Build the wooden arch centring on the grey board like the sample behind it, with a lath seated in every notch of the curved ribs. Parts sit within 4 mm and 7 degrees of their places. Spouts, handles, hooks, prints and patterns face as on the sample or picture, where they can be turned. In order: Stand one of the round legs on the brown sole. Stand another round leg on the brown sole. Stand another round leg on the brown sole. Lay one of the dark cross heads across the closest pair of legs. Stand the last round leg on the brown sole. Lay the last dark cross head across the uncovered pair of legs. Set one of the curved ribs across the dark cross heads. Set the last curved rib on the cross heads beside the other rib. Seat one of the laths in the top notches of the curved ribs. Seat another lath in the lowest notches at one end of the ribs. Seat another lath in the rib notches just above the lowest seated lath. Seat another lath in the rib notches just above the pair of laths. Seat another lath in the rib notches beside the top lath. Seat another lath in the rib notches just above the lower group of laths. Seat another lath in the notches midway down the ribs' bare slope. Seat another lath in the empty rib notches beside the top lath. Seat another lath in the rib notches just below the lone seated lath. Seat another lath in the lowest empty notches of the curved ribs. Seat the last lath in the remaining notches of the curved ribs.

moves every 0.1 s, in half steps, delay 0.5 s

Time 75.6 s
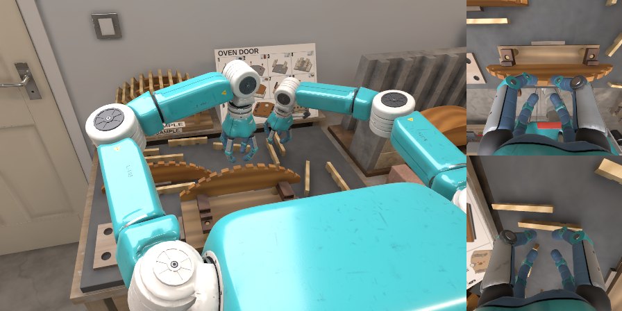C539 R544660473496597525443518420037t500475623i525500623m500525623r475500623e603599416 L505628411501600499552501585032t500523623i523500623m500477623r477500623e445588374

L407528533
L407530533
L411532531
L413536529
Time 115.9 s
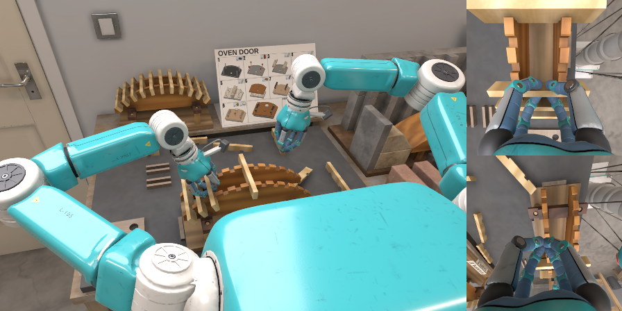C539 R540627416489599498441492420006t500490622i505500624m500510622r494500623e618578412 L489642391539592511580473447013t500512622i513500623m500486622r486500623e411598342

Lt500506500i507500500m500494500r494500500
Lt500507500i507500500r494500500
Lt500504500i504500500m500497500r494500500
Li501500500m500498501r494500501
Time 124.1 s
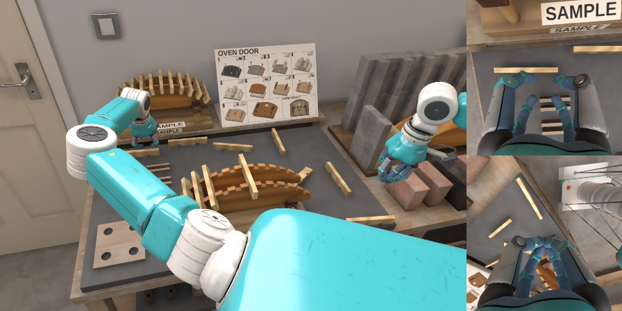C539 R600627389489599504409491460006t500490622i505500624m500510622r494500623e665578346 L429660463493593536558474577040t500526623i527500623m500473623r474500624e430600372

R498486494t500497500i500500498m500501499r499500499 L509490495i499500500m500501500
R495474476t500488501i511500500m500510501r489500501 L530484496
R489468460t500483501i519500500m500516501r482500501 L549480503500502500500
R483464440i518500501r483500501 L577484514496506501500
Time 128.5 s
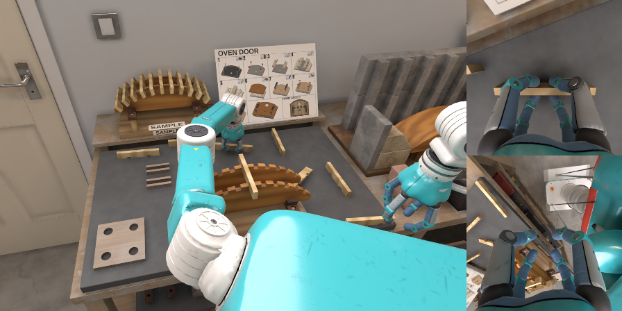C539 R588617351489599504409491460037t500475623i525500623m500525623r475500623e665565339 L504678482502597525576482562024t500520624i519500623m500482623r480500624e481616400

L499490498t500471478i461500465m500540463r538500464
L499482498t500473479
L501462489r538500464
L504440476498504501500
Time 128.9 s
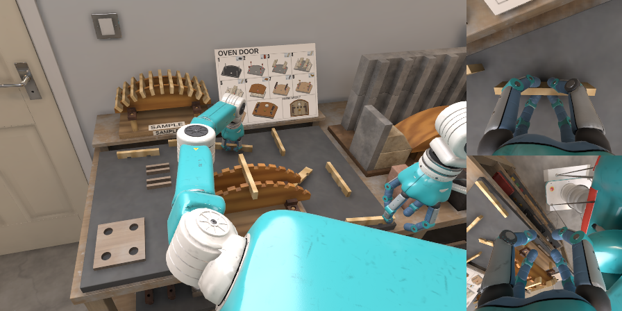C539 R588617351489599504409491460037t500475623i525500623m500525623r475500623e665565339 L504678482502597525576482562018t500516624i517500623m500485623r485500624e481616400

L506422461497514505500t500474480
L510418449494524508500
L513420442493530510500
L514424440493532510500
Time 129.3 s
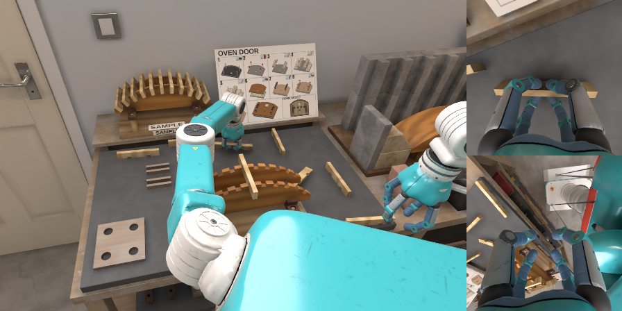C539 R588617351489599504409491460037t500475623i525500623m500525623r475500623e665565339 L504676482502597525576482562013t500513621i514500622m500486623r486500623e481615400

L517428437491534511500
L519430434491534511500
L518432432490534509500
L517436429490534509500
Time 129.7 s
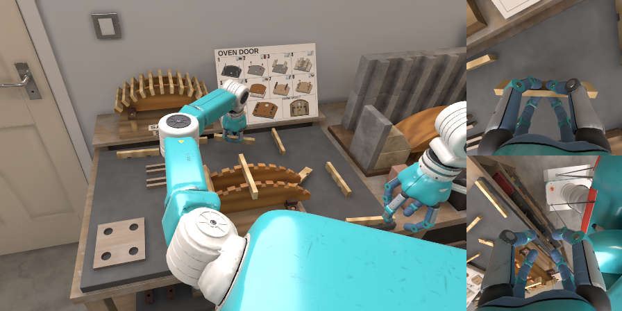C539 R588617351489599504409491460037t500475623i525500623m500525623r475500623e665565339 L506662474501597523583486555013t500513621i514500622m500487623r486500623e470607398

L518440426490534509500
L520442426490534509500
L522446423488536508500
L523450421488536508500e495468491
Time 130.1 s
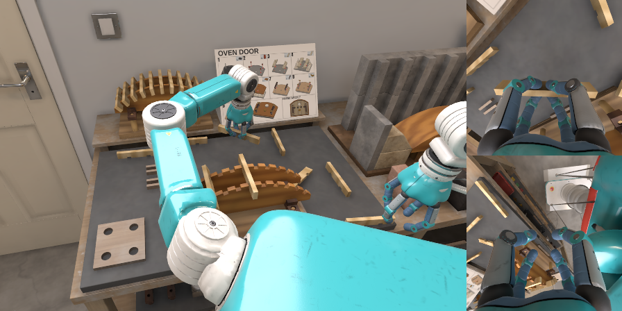C539 R588617351489599504409491460037t500475623i525500623m500525623r475500623e665565339 L509647461498598518594496533013t500513621i514500622m500487623r486500623e464598396

L523454419490534507500t500474481i462499465m500540462r538499463
L522458417489534505500
L523466414487534506500e500472492
L523472412487534506500e504466491
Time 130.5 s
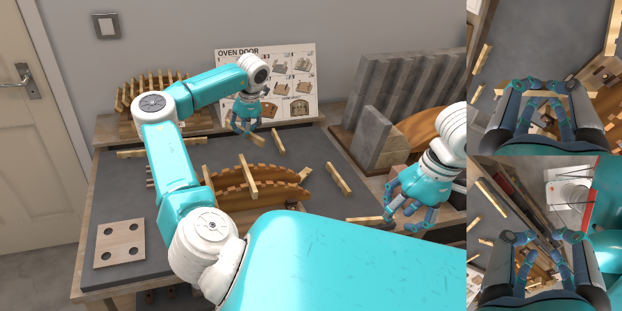C539 R588617351489599504409491460037t500475623i525500623m500525623r475500623e665565339 L513634445495599512600504508013t500513621i514500622m500487623r486500623e461591393

L522484410487534506500i462499465r538499463e503480495
L521498413488532503500i462499466r538499463e504492499
L513518430490524503500i462499466r538499463
L507530450492516502500i462499466m501540462r538499463
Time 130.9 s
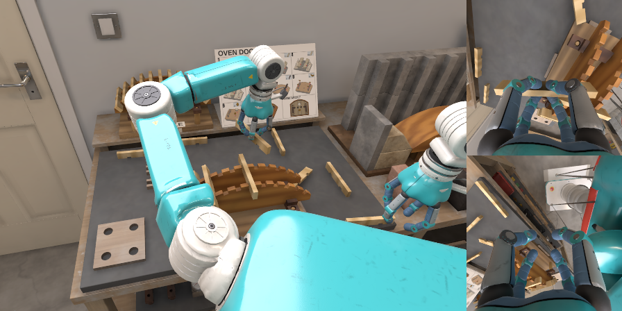C539 R588617351489599504409491460037t500475623i525500623m500525623r475500623e665565340 L518625428492600506598509481013t500513621i514500622m500487623r486500623e460585392

L503528474496508499500i462499466m501540462r538499463
L499518490i462499466m501540462r538499463
L499506498500500500500i462499466m501540462r538499463
Lt500475482i462498466m501540462r538499463
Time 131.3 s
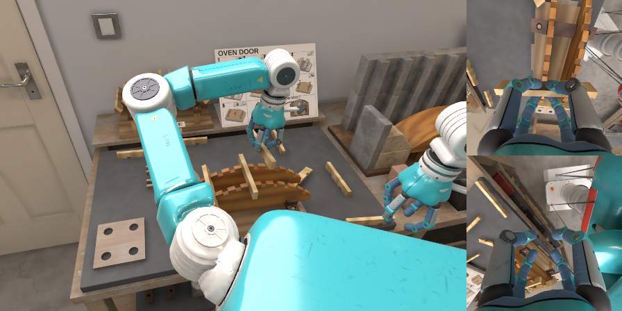C539 R588617351489599504409491460037t500475623i525500623m500525623r475500623e665565339 L523622409489599500589510456013t500513621i514500622m500487623r486500623e460580390

Li462498466m501540462r538498463
Li462498466m501540462r538498463
Li462498466m501540462r538498463
Li462498466m501540462r538498462
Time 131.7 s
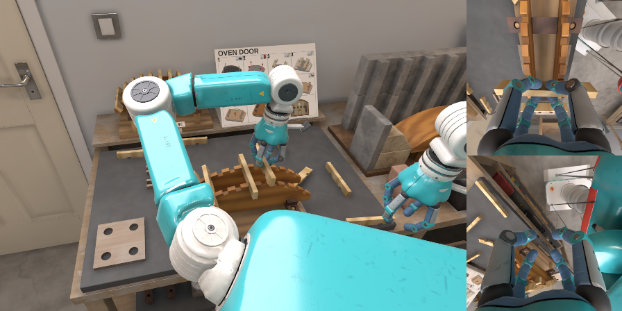C539 R588617351489599504409491460037t500475623i525500623m500525623r475500623e665565339 L524628402488599497586509449013t500513621i514500622m500487623r486500623e460583391

Li462498466m501540462r538498462
Li462498466m501540462r538498462
Li462498466m501540461r538498462
L497502497502500501500i462498466m501540461r538498462
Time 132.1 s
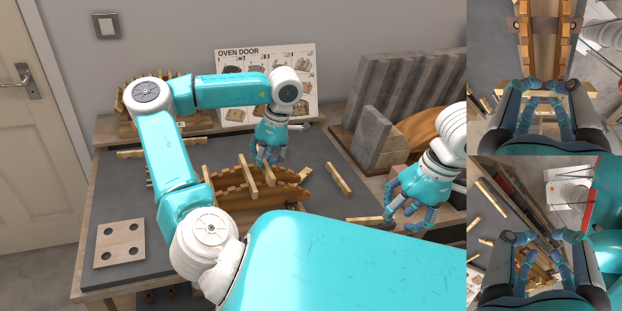C539 R588617351489599504409491460037t500475623i525500623m500525623r475500623e665565339 L524628402488599497585509449013t500513621i514500622m500487623r486500623e460583391

L497510497504502501500i462498466m501540461r538498462
L495518497505502503500i462498466m501540461r538498462
L495522497505502503500i462498466m501540461r538498462
L497522497i462498466m501540461r538498462
L498518499i462498466m501540461r538498462
L496516499i462498466m501540461r538498462
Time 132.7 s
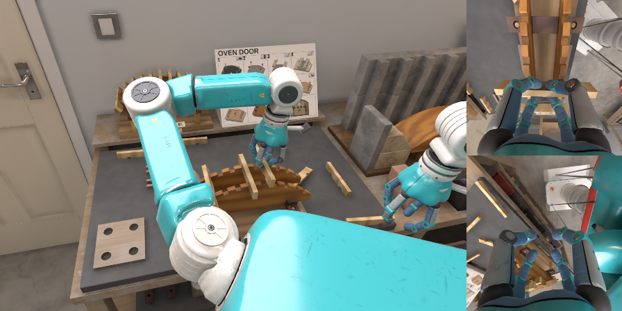C539 R588617351489599504409491460037t500475623i525500623m500525623r475500623e665565339 L524629402487599498585510449013t500513621i514500622m500487623r486500623e460583391

L497516497i462498466m501540461r538498462
L497512497t500475483i462498466m501540461r538498462
L498508499t500481488i468498476m501533473r532498473
Lt500493496i488499494m500513493r513499493
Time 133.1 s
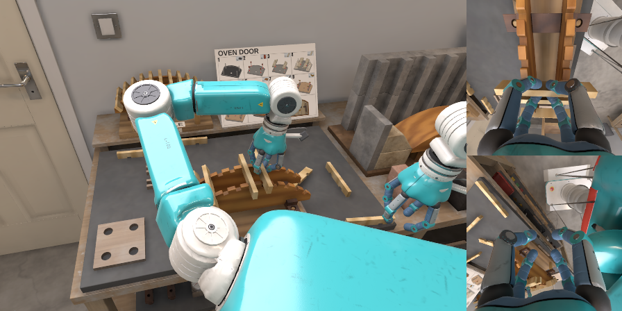C539 R588617351489599504409491460037t500475623i525500623m500525623r475500623e665565339 L523634402486599501585513448013t500513621i514500622m500487623r486500623e459585391

L498500499t500501500i501500500m500499500r499500500
Lt500502500i502500500m500498500r498500500
Lt500503500i503500500m500497500r497500500
L499500498t500503500i504500500m500496500r496500500
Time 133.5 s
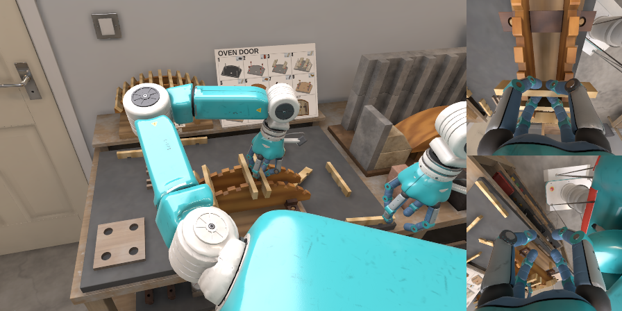C539 R588617351489599504409491460037t500475623i525500623m500525623r475500623e665565339 L523637402486599501585513448013t500513622i514500622m500487623r486500623e459586391

Lt500506500i505500500m500493500r494500500
Lt500506501i505500501r494500500
Lt500503501i503500501m500497500r497500500
hold
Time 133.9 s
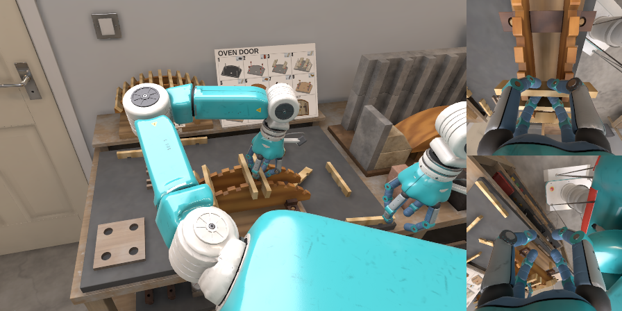C539 R588617351489599504409491460037t500475623i525500623m500525623r475500623e665565339 L523637402486599501585512448018t500516622i516500622m500484623r484500623e458586391

hold
hold
hold
L499490498
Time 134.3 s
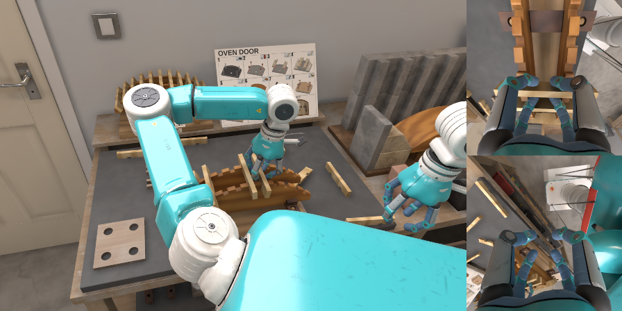C539 R588617351489599504409491460037t500475623i525500623m500525623r475500623e665565339 L523637402486599501585513448031t500522623i521500623m500478623r479500623e459587391

L502480499
L504460501
L504440501
L494424510502498499500e501464489
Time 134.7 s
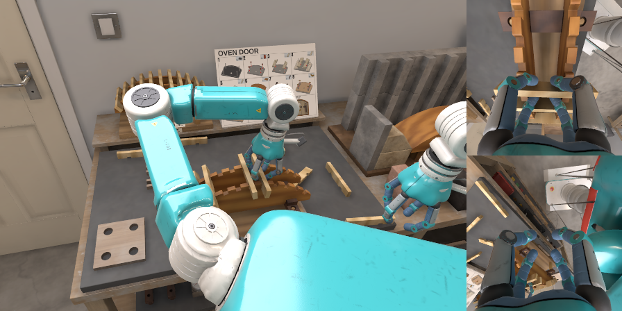C539 R588617351489599504409491460037t500475623i525500623m500525623r475500623e665565339 L523637402486599501585513448031t500522623i522500623m500478623r478500623e459587391

L477422521502494501500t500504500i504500500m500496500r495500500e489446476
L447444534504486501500t500505500i505500500e465460466
L423468545510476497500i504500500m500496500
L412490548512470497500
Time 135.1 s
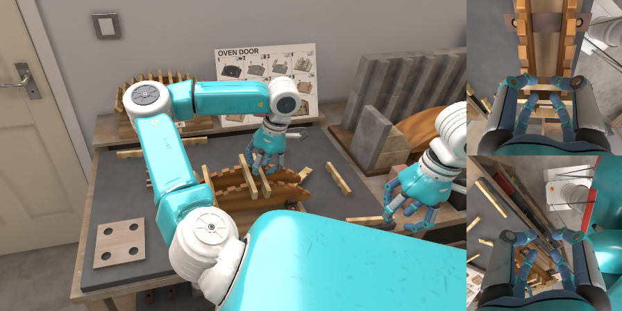C539 R588617351489599504409491460037t500475623i525500623m500525623r475500623e665565339 L523632402486599501585512448031t500522623i522500623m500478623r478500623e459585391

L410502549513466496500
L414512547513466496500
L413516546513466496500
L413522546513466496500
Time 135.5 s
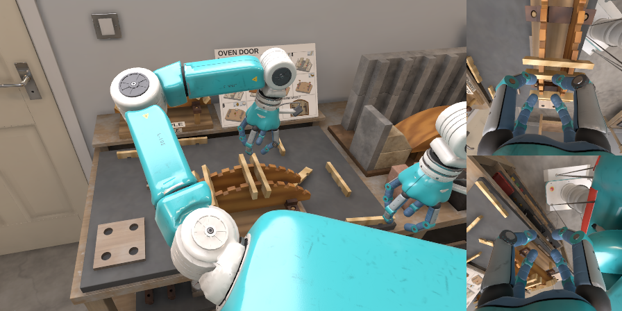C539 R588617351489599504409491460037t500475623i525500623m500525623r475500623e665565339 L516618408486599503588514455038t500526623i525500623m500475623r474500623e456576387

L415524545513466496500
L415526545513464494500
L415528545515466494500
L417530544515466494500e475504470
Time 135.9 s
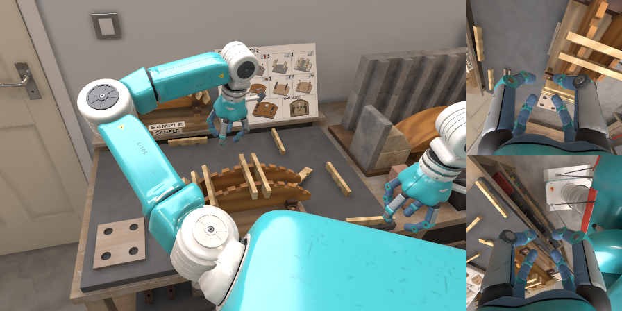C539 R588617351489599504409491460037t500475623i525500623m500525623r475500623e665565339 L497620419488599509597514480040t500527623i527500623m500473623r473500623e443578378

L417530544512466492500
L418530542512466490500
L416536542512466490500
L416536542514466492500
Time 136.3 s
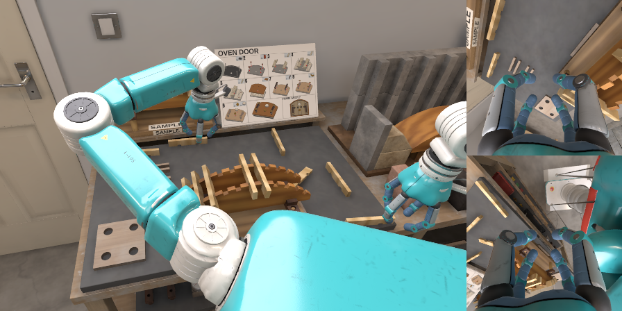C539 R588617351489599504409491460037t500475623i525500623m500525623r475500623e665565339 L478625429489598515599510507040t500527623i527500623m500473623r473500623e435582371

L419536544514466492500
L421538543512466490500
L421540543511466488500
L420542541513466488500
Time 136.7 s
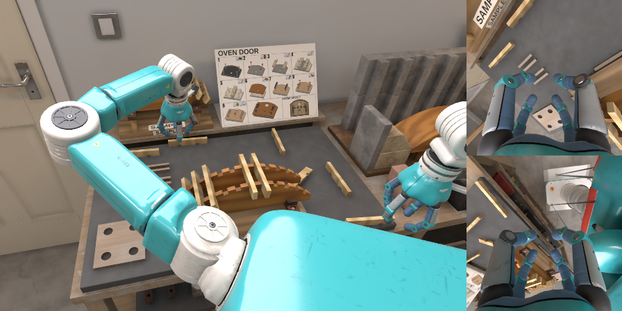C539 R588617351489599504409491460037t500475623i525500623m500525623r475500623e665565339 L460633439490597521595502532040t500527623i527500623m500473623r473500623e430583365

L422542541513468488500
L427544542511468488500
L429548543511468488500
L440548538510476491500
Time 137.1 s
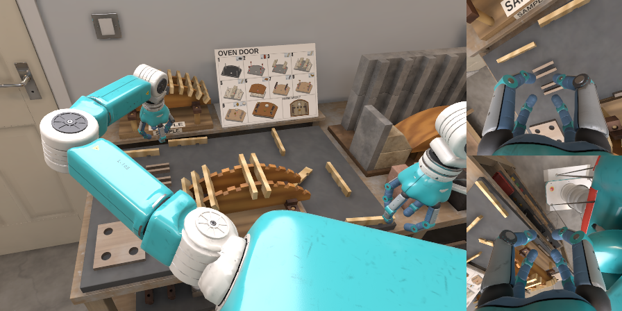C539 R588617351489599504409491460037t500475623i525500623m500525623r475500623e665565339 L442642449491596527583492555040t500527623i527500623m500473623r473500623e428586364

L452542530507484494500
L474528518503492497500
L491516507
L498504501
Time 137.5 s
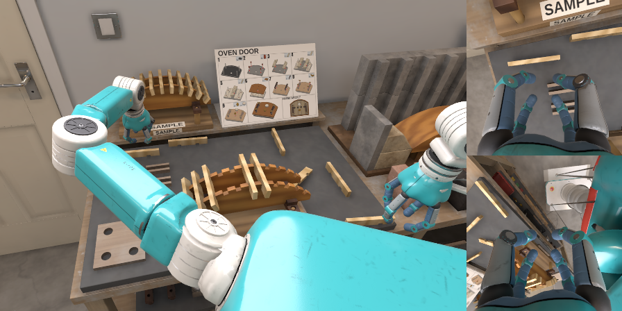C539 R588617351489599504409491460037t500475623i525500623m500525623r475500623e665565339 L426651459492594533566480573040t500527623i527500623m500473623r473500623e429592368

hold
hold
hold
hold
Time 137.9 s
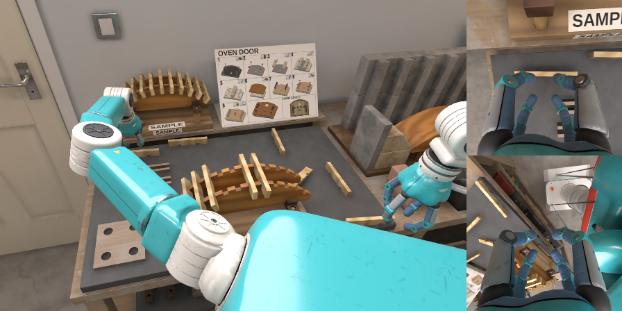C539 R588617351489599504409491460037t500475623i525500623m500525623r475500623e665565339 L417660464493593536557474578040t500527623i527500623m500473623r473500623e433599374

L500502500
L501510504
L503526510
L502540516500502500500
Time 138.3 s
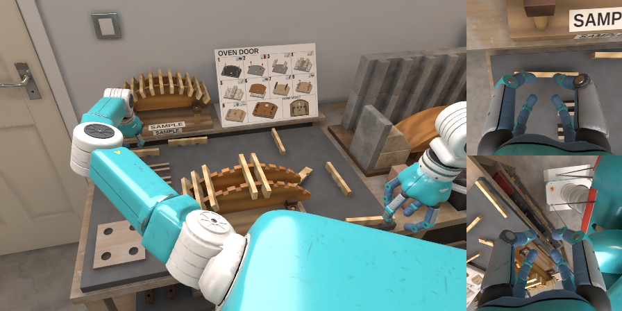C539 R588617351489599504409491460037t500475623i525500623m500525623r475500623e665565339 L417660464493593536557474578040t500527623i527500623m500473623r473500623e433600375

L501548518
L498548515
L498540507
L499532502502500499500t500496500i495500500m500505500r504500500
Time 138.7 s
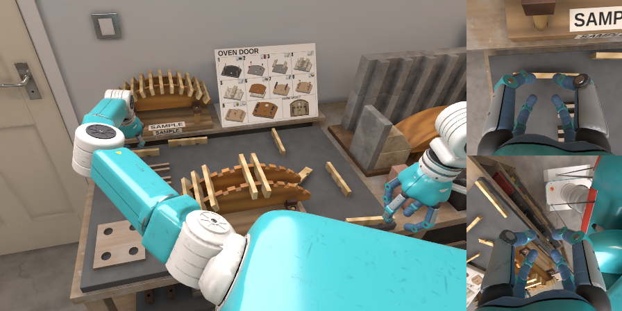C539 R588617351489599504409491460037t500475623i525500623m500525623r475500623e665565339 L417662465493593536557474578040t500527623i527500623m500473623r473500623e433600375

L500520500t500495500
L499512498t500495500i494500500m500505500r504500500
L499504498t500495500i494500500m500506500r504500500
Lt500495500i494500500m500506500r504500500
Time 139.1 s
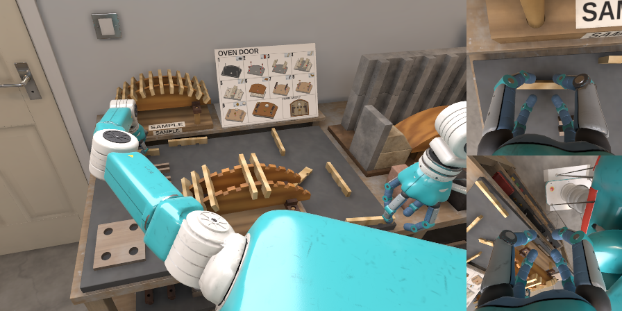C539 R588617351489599504409491460037t500475623i525500623m500525623r475500623e665565339 L417673469493593536558474578040t500527623i527500623m500473623r473500623e438608380

Lt500495500i494500500m500506500r504500500
Lt500495500i494500499m500506499r505500500
Lt500495500i499500499m500501499r505500500
Lt500499500r505500500
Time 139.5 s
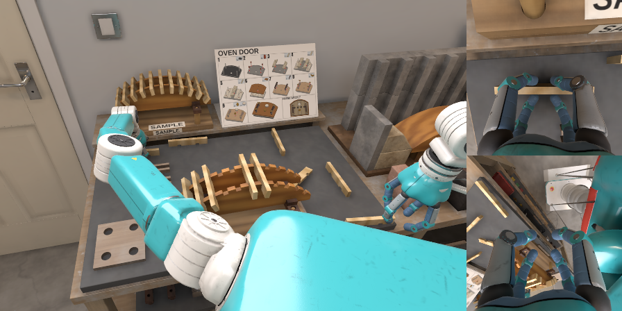C539 R588617351489599504409491460037t500475623i525500623m500525623r475500623e665565339 L417678469493593537558474577030t500522623i521500623m500478623r477500623e440611381

Lt500489494i482500490m500519490r516500491
Lt500478485i466500477m500534477r530500478
L499496498t500471477i460500464m500540464r538500465
L499492498t500473479i462500466r537500467
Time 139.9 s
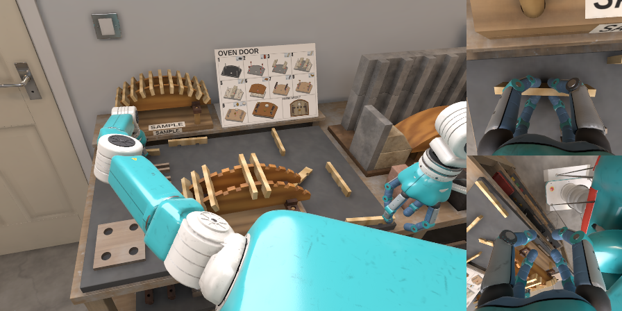C539 R588617351489599504409491460037t500475623i525500623m500525623r475500623e665565339 L417678469493593537558473577020t500516623i516500624m500483624r481500623e440611381

L501484498
L509464489e482464488
L519446478498504501500
L533434462496512501500
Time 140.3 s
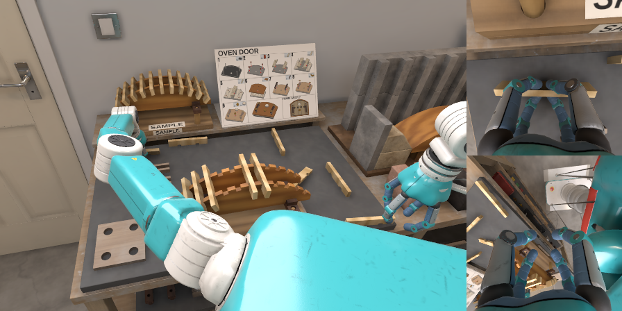C539 R588617351489599504409491460037t500475623i525500623m500525623r475500623e665565339 L417678469493593537558473577014t500513622i513500622m500486622r485500622e440611381

L545432452494522502500
L549432446494528502500
L552436448492534502500
L551442446492536502500
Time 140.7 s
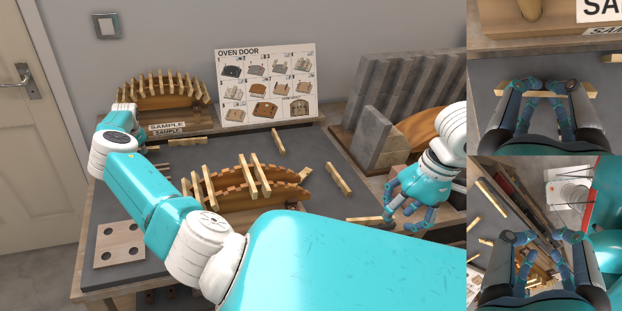C539 R588617351489599504409491460037t500475623i525500623m500525623r475500623e665565339 L419673468493593537558474577013t500512621i513500622m500485622r485500622e438608380

L551444446492536502500
L553446445492536502500
L555448445492536502500t500475481i462499466r537499466
L555452445494536500500
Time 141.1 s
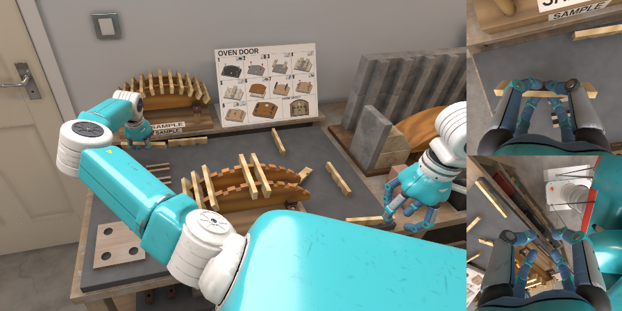C539 R588617351489599504409491460037t500475623i525500623m500525623r475500623e665565339 L428659458498594534571478567013t500512621i513500622m500485622r485500622e430595370

L554454443496536499500
L556454442496536499500
L558456440496536499500
L558458442496536499500
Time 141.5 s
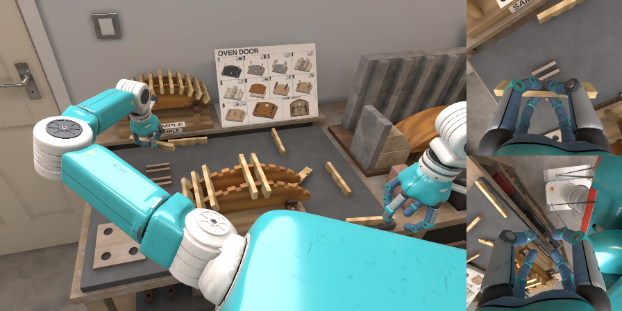C539 R588617351489599504409491460037t500475623i525500623m500525623r475500623e665565339 L440648446504596529587483547013t500512621i513500622m500485622r485500622e425588361

L560460439496538499500
L560464439498536499500
L562466439499536496500i462499466m501539464r537499466
L562468439499536496500i462499466m501539464r537499466
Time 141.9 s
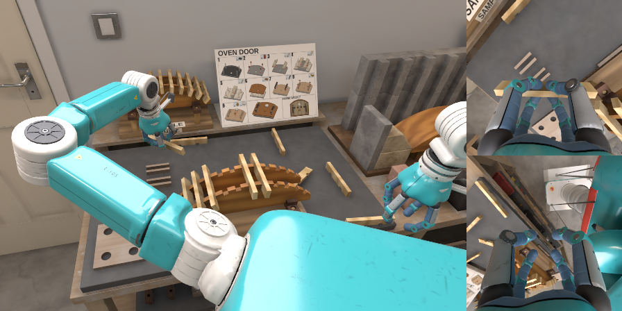C539 R588617351489599504409491460037t500475623i525500623m500525623r475500623e665565339 L452638434510597524596484522013t500512621i513500622m500485622r485500622e423584354

L562472439499536496500i462499467m501539464r537499466
L564476438499536496500i462499467m501539464r537499466
L564482438499536496500i462499467m501539464r537499466
L565490438501536496500i462498466m501539463r537498465
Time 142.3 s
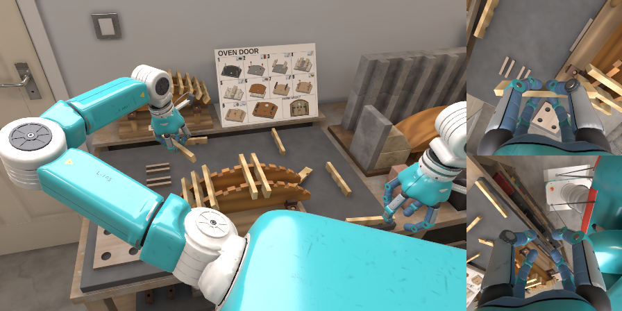C539 R588617351489599504409491460037t500475623i525500623m500525623r475500623e665565339 L466630421516597518599484496013t500512621i513500622m500485622r485500622e422581349

L564500440501534496500i462498466m501539463r537498465
L555514451501526496500i462498467m501539464r537498466
L543526467501518498500i462498467m501539464r537498466
L527524484i462498466m501539463r537498465
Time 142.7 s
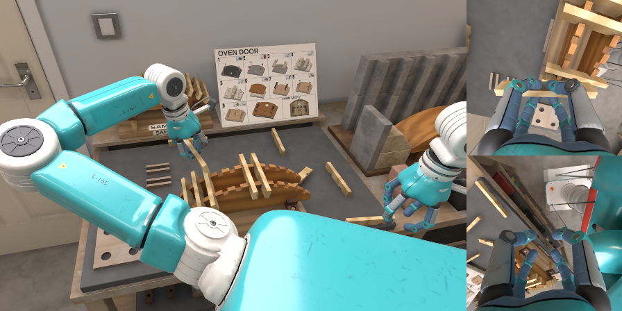C539 R588617351489599504409492460037t500475623i525500623m500525623r475500623e665565339 L480625407523597513593482469013t500512621i513500622m500486623r485500622e421580346

L511516495499502498500i462498466m501539463r537498465
Lt500475482i462498467m501539463r537498465
Li462498467m501539463r537498465
Li462498467m501539463r537498465
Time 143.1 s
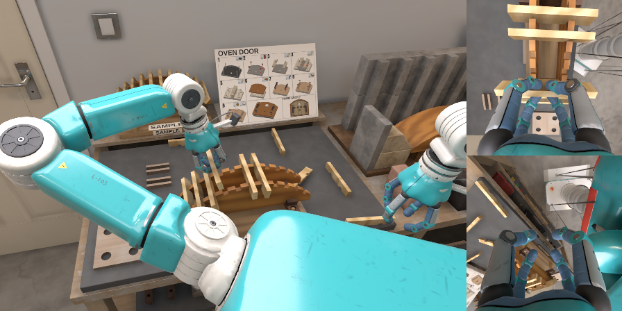C539 R588617351489599504409491460037t500475623i525500623m500525623r475500623e665565339 L492627396527596508584481449013t500512621i513500622m500486623r485500622e421579346

Li462498467m501539463r537498465
Li462498467m501539463r537498465
Li462498467m501539463r537498465
Lt500476482i462498467m501539463r537498465
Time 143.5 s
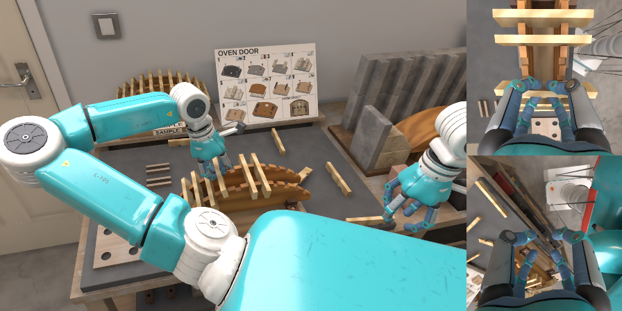C539 R588617351489599504409492460037t500475623i525500623m500525623r475500623e665565339 L495630395528596507582480447013t500512621i513500622m500486623r485500622e422580348

Li462498467m501539463r537498465
Li463498467m501539463r537498465
L502502499502500501500i463498467m501539463r537498465
L502508501505498503500i462498467m501539463r537498465
L504516501505498503500i462498467m501539463r537498465
L504522501505498503500i462498467m501540463r537498465
